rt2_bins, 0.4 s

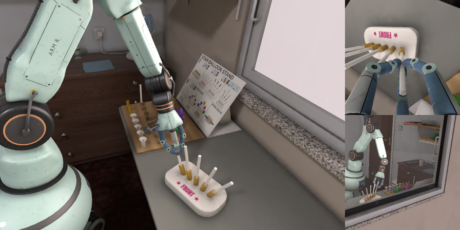R 318 -213 119, -7 -41 -91, 61 70 -36, 5, tips 0 -11 146, 9 5 146, -9 5 146. Base. Camera -148 -546 652, 66 51 -56, 62 -78 3

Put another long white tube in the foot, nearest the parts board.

0 127 123 119 128 128 128 255 128 125 129 132 130 130 124 129 131 128 128 128
